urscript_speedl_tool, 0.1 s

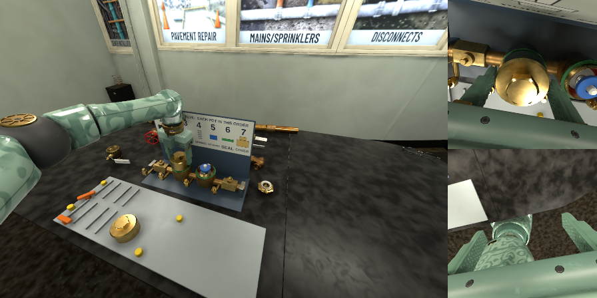R 304 92 93, 1 100 0, 94 0 -35, 110. L -167 381 464, -1 100 0, 93 1 -37, 73. Base. Head 6 36. Camera 500, 0 59 81, 100 0 0

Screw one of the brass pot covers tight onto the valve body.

speedl(in_tool([0.000, 0.000, 0.000, 0.00, 0.00, 0.00]), a=5) # right
rq_move(0) # right
speedl(in_tool([0.000, 0.000, 0.000, 0.01, 0.01, 2.13]), a=5) # left
rq_move(117) # left
set_base([0.000, 0.000, 0.00])
set_head([0.00, 0.00])
